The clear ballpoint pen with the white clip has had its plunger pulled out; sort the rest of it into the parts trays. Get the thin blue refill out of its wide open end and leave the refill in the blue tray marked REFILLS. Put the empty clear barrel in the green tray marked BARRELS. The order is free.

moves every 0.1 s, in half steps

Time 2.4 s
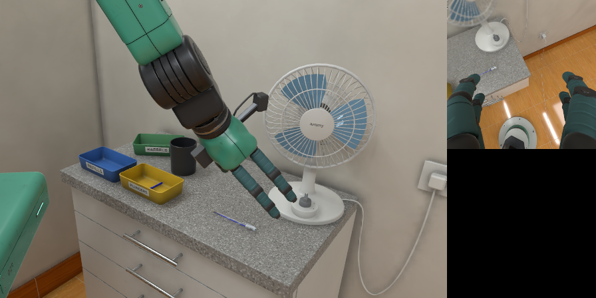C524 R518580395547580537553508416126t518426647i518574647m482574647r482426647e442470367

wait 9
R500500502t500501500i500499500m500499500r500501500
R500506508498502502500t500512500i500488500m500488500r500512500
R499512518499504504500
R501524536497508507500t500511499i500489499m500489499r500511499
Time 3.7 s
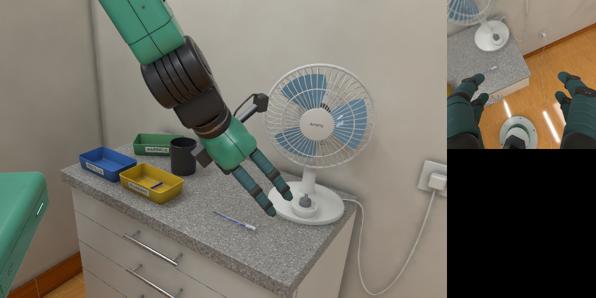C524 R518581397547581536552508415112t518436647i518564647m482564647r482436647e442470368

R501534551494514509500t500507499i500490499m500490499r500510499
R502542563490520512500t500506500i500489500m500489500r500511500
R502542567490524512500t500505500i500488500m500488500r500512500
R500542565490528510500t500505500i500488498m500488498r500512498
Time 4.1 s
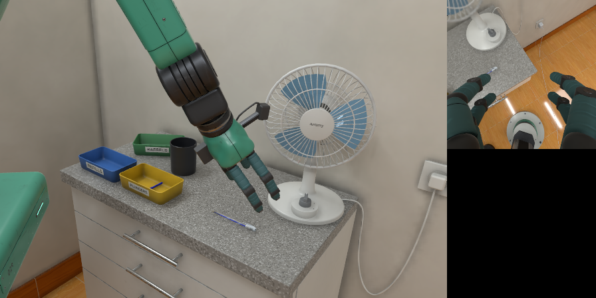C524 R518589409544586525539507408092t518444647i518552647m482552647r482448647e448474378

R501542559489530506500t500507500i500488494m500488494r500512494
R501542561488534502500t500508500i500487488m500487488r500513488
R502544563487538498500t500509499i500487486m500487486r500513486
R500544565489540494500t500509496i500489490m500489490r500511490
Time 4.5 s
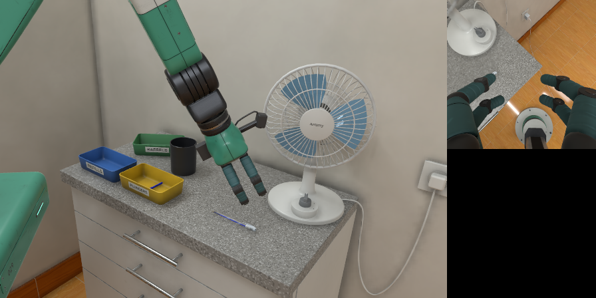C524 R518598421546589507516499401065t518453646i518534636m482534636r482466636e452481393

R500544563488540492500t500509492i500489495m500489495r500510495
R500544563490540490500t500510489i500490499m500490499r500510499
R500546563490542488500t500512488i500494499m500494499r500506499
R500548563493542483500t500510492i500495500m500495500r500505500
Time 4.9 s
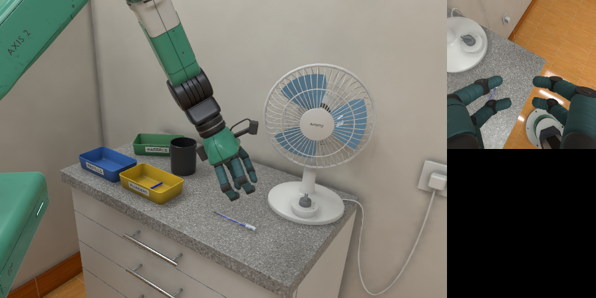C524 R518607432550586488490492401043t518465637i518524631m482524631r482476631e455493412

R499548561494542481500t500508496i500497500m500497500r500504500
R499546561496540480500t500507499r500503500
R499548561498538480500t500506500
R499546559503532481500t500505500
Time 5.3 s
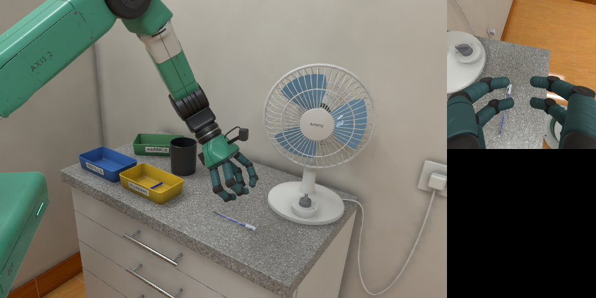C524 R518616444554578469459492409028t518476631i518520631m482520631r482480631e455509429

R500544553503528483500t500500499i500498499m500498499r500502499
R501532538504520487500t500503498i500493497m500493497r500507497
R501522526502512491500t500501499i500498499m500498499r500502499
R501510514t500502501i500501501m500501501r500498501
